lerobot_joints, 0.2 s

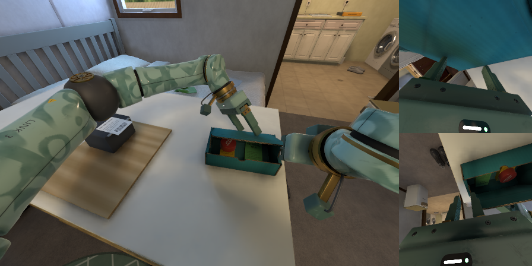R joints 139 39 -109 139 -141 94 74, 509 -152 118, 64 3 -77, -2 100 2, 24. L joints 110 15 -92 64 -73 81 -32, 616 -55 84, -19 -63 -76, 71 45 -55, 82. Torso joints 170. Base. Head 14 42. Camera 240 -1 390, 71 20 -67, 25 -97 -2
{"right_j1.pos": 139.0, "right_j2.pos": 39.3, "right_j3.pos": -109.4, "right_j4.pos": 138.8, "right_j5.pos": -141.3, "right_j6.pos": 93.6, "right_j7.pos": 73.7, "right_grip.pos": 22, "left_j1.pos": 110.1, "left_j2.pos": 14.8, "left_j3.pos": -92.3, "left_j4.pos": 63.9, "left_j5.pos": -73.1, "left_j6.pos": 81.1, "left_j7.pos": -31.6, "left_grip.pos": 75, "t1.pos": 170.2, "forward.pos": 0.0, "left.pos": 0.0, "turn_left.pos": 0.0, "pan.pos": 14.3, "tilt.pos": 41.9}

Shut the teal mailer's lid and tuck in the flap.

{"right_j1.pos": 141.0, "right_j2.pos": 42.4, "right_j3.pos": -103.1, "right_j4.pos": 127.8, "right_j5.pos": -112.9, "right_j6.pos": 93.4, "right_j7.pos": 54.6, "right_grip.pos": 22, "left_j1.pos": 110.2, "left_j2.pos": 14.7, "left_j3.pos": -92.7, "left_j4.pos": 64.1, "left_j5.pos": -73.5, "left_j6.pos": 81.0, "left_j7.pos": -31.4, "left_grip.pos": 74, "t1.pos": 170.1, "forward.pos": 0.0, "left.pos": 0.1, "turn_left.pos": 0.0, "pan.pos": 14.3, "tilt.pos": 41.9}
